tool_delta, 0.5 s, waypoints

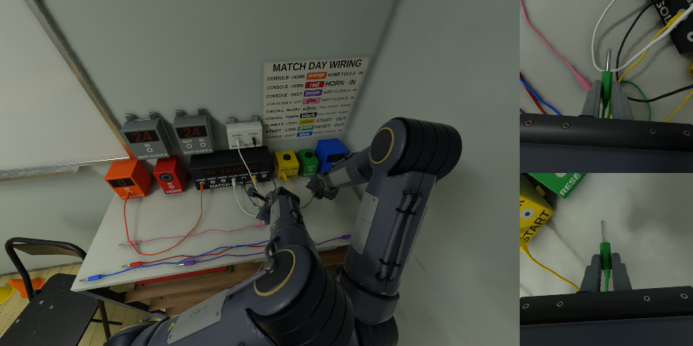R 246 652 505, 3 89 46, 87 20 -46, 13. L 15 627 396, -23 87 43, 52 -26 81, 13. Base. Camera 725, 0 72 69, 100 0 0

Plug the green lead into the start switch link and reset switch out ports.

R507493484520492474487 L437545479473487529487 B500500500
